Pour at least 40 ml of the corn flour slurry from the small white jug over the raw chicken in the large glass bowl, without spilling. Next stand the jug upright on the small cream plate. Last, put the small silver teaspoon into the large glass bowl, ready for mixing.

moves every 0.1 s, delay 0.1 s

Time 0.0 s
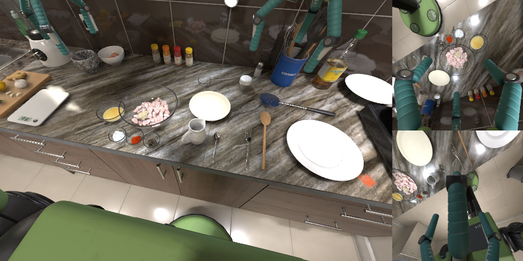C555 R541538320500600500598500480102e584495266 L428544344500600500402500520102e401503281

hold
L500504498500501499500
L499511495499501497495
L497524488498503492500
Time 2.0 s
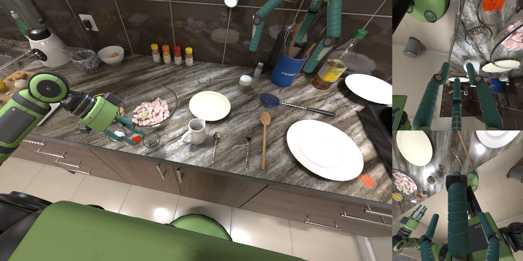C555 R541538320500600500598500480102e584495266 L457604319555584500464523591037e382577270

L538496506519517516500
L538496506519519520500
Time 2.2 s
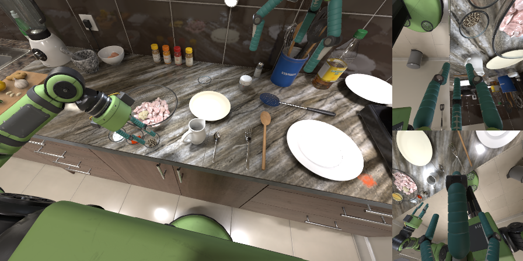C555 R541538320500600500598500480102e584495266 L464603319548588505472510596037e387579278

L540497507520521523500e552510566
L539498506520523526500e556495568
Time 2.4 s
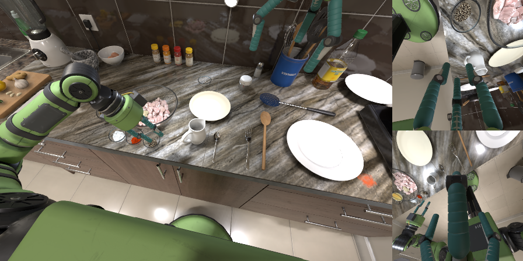C555 R541538320500600500598500480102e584495267 L470603320539592509482498598037e395582289

L536499505520524528500e556480564
L532502502518524530500e555469559
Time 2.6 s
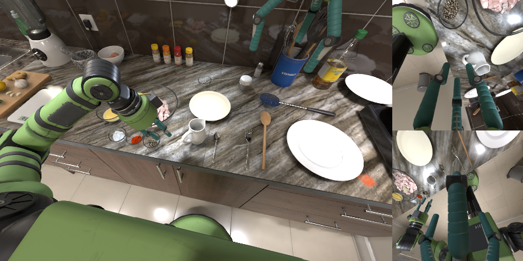C555 R541538320500600500598500480102e584495266 L477602321527595515496485599037e404580300

L528504500517524531500e557463552
L524507499515524532500e559460545
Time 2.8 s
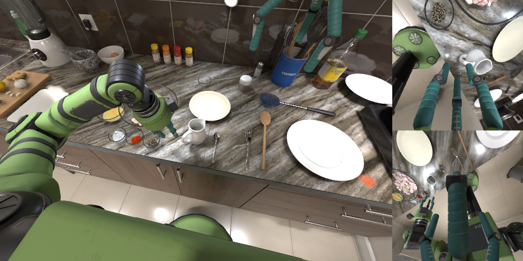C555 R541538320500600500598500480102e584495266 L482603321513597522513476596037e413575309

L521510498514524532500e559455538
L519513496512524533500e562455532
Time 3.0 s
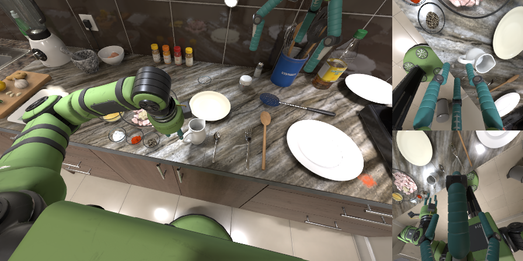C555 R541538320500600500598500480102e584495266 L486604321500595530530472591037e423568315

L516515495511524533500e567454524
L513517493509523534500e572455517
